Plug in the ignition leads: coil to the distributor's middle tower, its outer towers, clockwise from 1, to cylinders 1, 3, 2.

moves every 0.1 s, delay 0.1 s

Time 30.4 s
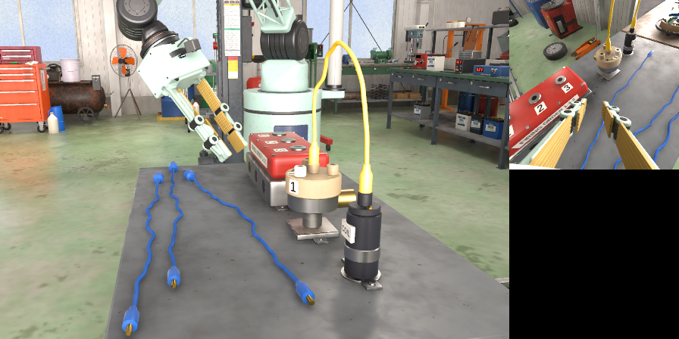C514 R481549499552583479437522426041e469386580

R481508530514505516500
R482508531513505516500
R481508532512506516500
R481509532512506517500
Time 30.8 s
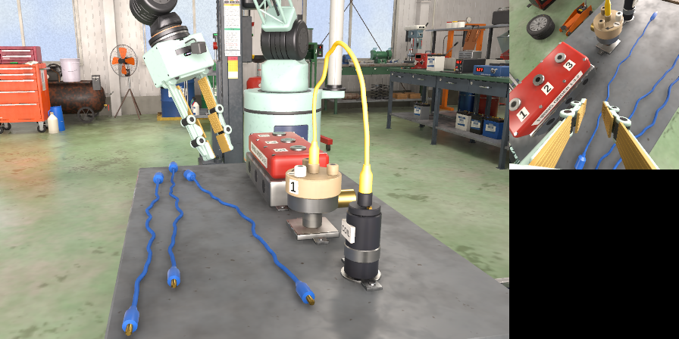C514 R473553513533594491426519436041e475379585

R481510533512506517500
R481511534512506517500
R481510533511506516500
R482510532510506515500
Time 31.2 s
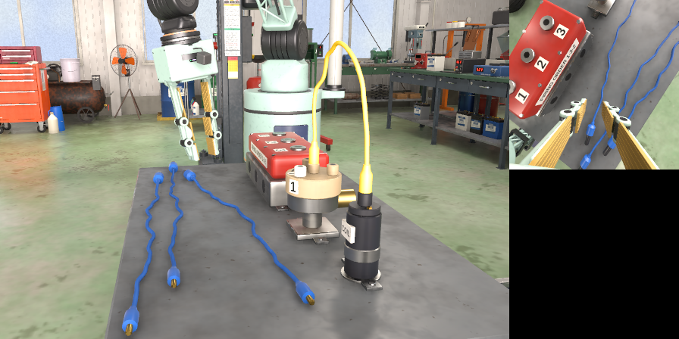C514 R464558528511599503417511446041e481376586

R484509529509506514500
R487508523508505512500
R491505517506503509500
R494503511504501507500
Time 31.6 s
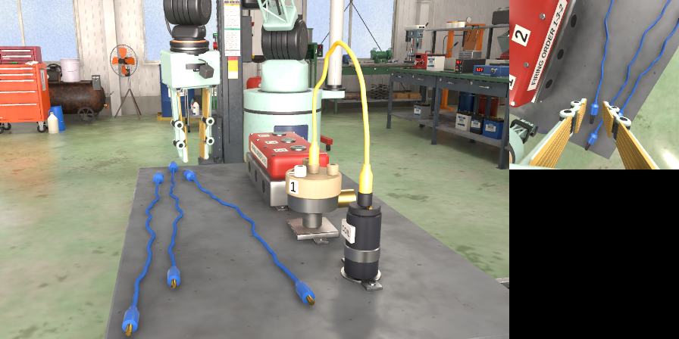C514 R459561538497599511412503453041e483376585

R497502506503501504500
hold
R499500500501500501500
hold
